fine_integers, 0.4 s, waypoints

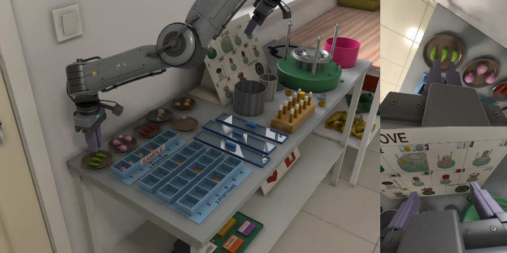R 350 -277 255, 48 -7 -87, 8 -99 12, 94. L 453 484 65, 0 -1 -100, 31 -95 0, 13. Base. Camera -356 1075 739, 51 -67 -53, -80 -60 0
34951,-27738,25545,29426,1611,7484,9400,45348,48421,6464,30973,4952,-25,1320,0,0,0

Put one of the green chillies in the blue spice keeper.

34946,-27729,25556,29426,1613,7481,9400,44948,48228,1784,31100,4039,-54,1320,-13,-8,3
